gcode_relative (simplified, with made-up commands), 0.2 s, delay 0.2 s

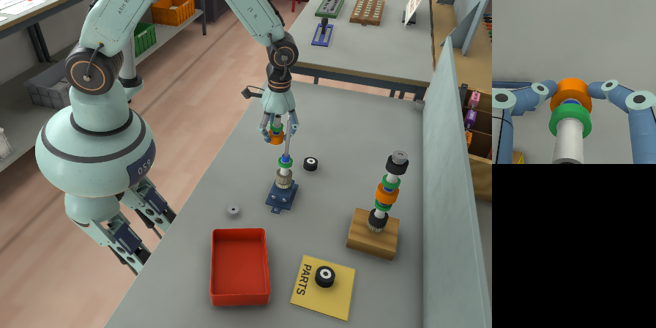R 414 150 103, 0 0 -100, 48 88 0, 40, tips 0 -30 147, 22 13 146, -26 14 147. Base. Camera 621 -718 745, -25 72 -65, 94 33 1

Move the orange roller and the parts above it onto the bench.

G91 G1 X-0.9 Y0.8 Z-22.0 A0.0 B0.0 C0.0 S25.7
